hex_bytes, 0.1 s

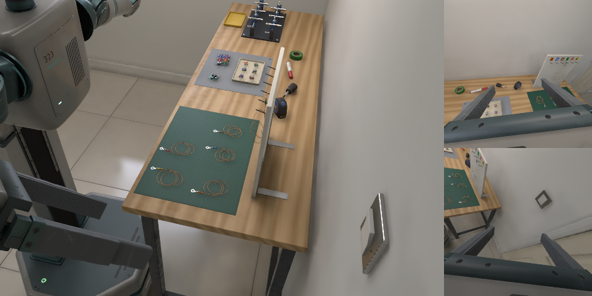R -109 378 253, 72 67 20, 57 -39 -72, 128. L 23 477 1337, 73 51 -45, -37 -26 -89, 128. Base. Camera 887, 4 69 73, 100 -5 0

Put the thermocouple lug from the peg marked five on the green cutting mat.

80D7F27F28008008000007F97F77F08008008000007318BD803
